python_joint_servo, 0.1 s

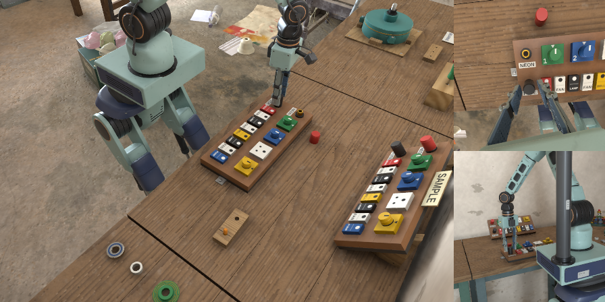R joints -8 24 28 123 -19 37 -141, 365 209 74, 0 0 -100, 18 -98 0, 42. Torso joints 346. Base. Camera 770 -602 777, -41 54 -74, 79 61 2
arm.servo_j([-0.139, 0.426, 0.485, 2.149, -0.333, 0.639, -2.463])
arm.gripper.move(0.042)
torso.move(0.346)
base.move(0.000, 0.000, 0.000)

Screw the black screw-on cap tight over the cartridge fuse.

arm.servo_j([-0.066, 0.444, 0.573, 2.150, -0.400, 0.652, -2.749])
